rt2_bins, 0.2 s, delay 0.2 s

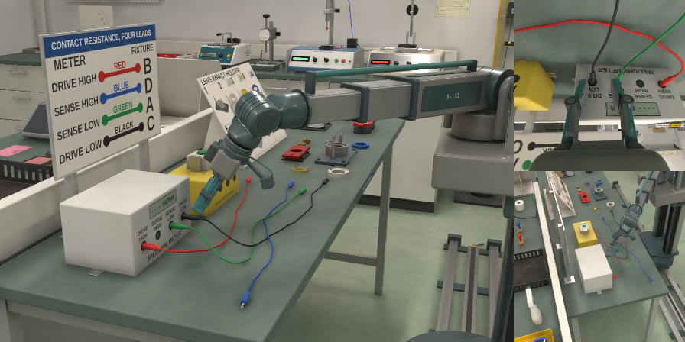R 589 589 92, 51 7 -86, -14 99 0, 36. Base. Camera 81 1657 530, 32 -90 -30, -94 -34 0

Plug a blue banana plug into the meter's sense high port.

0 113 145 126 128 128 169 160 128 128 128
